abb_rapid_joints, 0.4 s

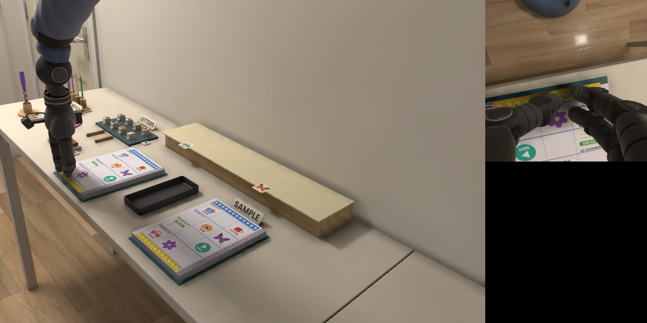R joints 102 18 -124 121 -52 -7 101, 572 14 -7, 1 11 -99, 7 99 11, 7, tips 0 -16 177, 15 14 178, -15 14 178. Torso joints 788. Camera 380 -1062 530, 51 74 -44, 84 -55 5
MoveAbsJ [101.5,18.4,-124.0,120.9,-52.3,-6.8,101.2], vmax, fine, tool0;
g_MoveTo 7.2;
Set_thumb [0.0,-15.9,177.2];
Set_index [15.2,13.8,178.1];
Set_middle [-15.2,13.7,178.4];
Set_torso [788.3];

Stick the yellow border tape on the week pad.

MoveAbsJ [100.7,18.8,-124.6,120.4,-51.9,-7.4,100.1], vmax, fine, tool0;
g_MoveTo 7.0;
Set_thumb [0.0,-15.3,176.7];
Set_index [15.2,13.8,178.4];
Set_middle [-15.2,13.6,178.7];
